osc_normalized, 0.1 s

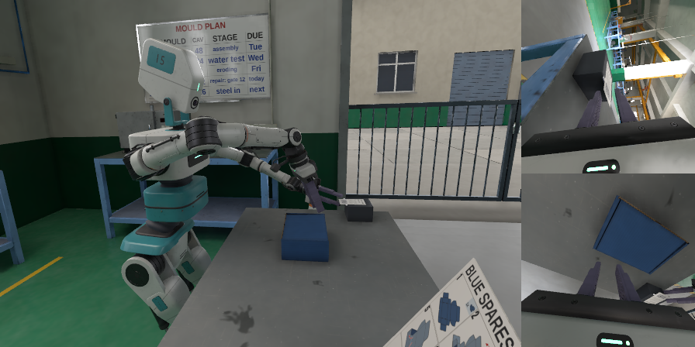R 608 -106 187, 35 14 -93, -37 93 0, 36. L 707 290 80, 87 -47 -15, 13 -7 99, 32. Base. Camera 610 -1092 544, -19 95 -23, 98 19 -4

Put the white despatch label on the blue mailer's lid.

[0.000, 0.000, 0.000, 0.000, 0.000, 0.000, 0.44, 0.003, 0.000, -0.001, 0.000, 0.000, 0.000, 0.49, 0.000, 0.000, 0.000]
